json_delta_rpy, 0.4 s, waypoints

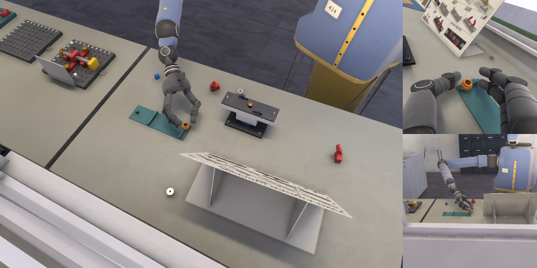R 806 -143 905, 39 84 -38, 91 -29 29, 37, tips 0 -30 177, 15 29 178, -15 29 178. Base. Camera 1088 377 1746, -29 -44 -85, -77 63 -6

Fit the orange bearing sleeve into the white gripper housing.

{"arm": {"position": {"x": -0.7, "y": 0.7, "z": -22.7}, "rotation": {"roll": -0.9, "pitch": -2.0, "yaw": 0.9}, "thumb": {"thumb_x": 0.0, "thumb_y": 0.1, "thumb_z": 0.1}, "index": {"index_x": 0.0, "index_y": -1.0, "index_z": 0.0}, "middle": {"middle_x": 0.0, "middle_y": -1.0, "middle_z": 0.0}}}
